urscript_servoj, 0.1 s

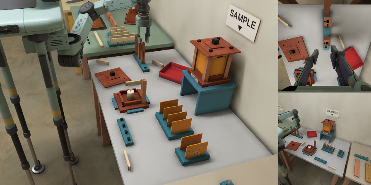R joints -68 109 69 100 -114 -106 52, 670 110 199, 0 0 -100, 100 0 0, 37. Torso joints 583. Base. Camera 204 -1265 859, 25 77 -59, 95 -30 2
servoj([-1.1872, 1.9097, 1.2082, 1.7401, -1.9844, -1.8469, 0.9000])
rq_move(176)
set_torso([0.583])
set_base([0.000, 0.000, 0.0000])

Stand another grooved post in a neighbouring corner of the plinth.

servoj([-1.2026, 1.9034, 1.2253, 1.7059, -1.9559, -1.8468, 0.9589])
